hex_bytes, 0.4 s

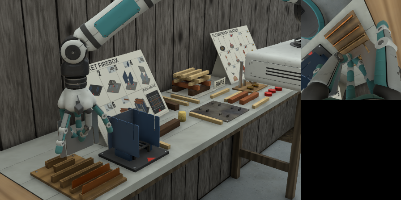R -206 451 1007, 0 100 0, -76 0 65, 1, tips 0 -7 146, 95 -31 143, 6 7 147, -6 7 147, -90 -30 144. Base. Camera 596, 0 32 95, 100 1 0

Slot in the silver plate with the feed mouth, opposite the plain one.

8038037B2800800800FFF8008008008407EB7DA80C80180B8117F37FE800800800800800800
